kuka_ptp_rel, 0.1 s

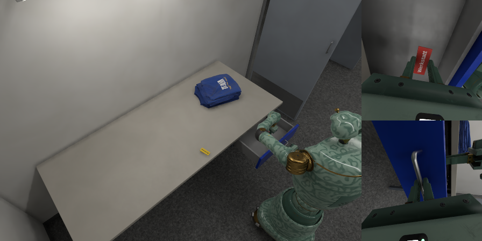R joints 50 25 -110 102 -17 -79 37, 415 -16 715, 83 37 -41, 38 18 91, 10. L joints 79 11 -94 64 101 -88 16, 545 58 756, -1 0 -100, -91 -41 1, 31. Torso joints 286. Base. Camera -384 996 2342, 62 -15 -77, -26 -96 -3

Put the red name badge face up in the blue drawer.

R: GRIP(0.0)
L: PTP_REL {A1 -1.80, A2 -1.34, A3 0.09, A4 -3.35, A5 -1.56, A6 1.92, A7 -2.32}
L: GRIP(27.4)
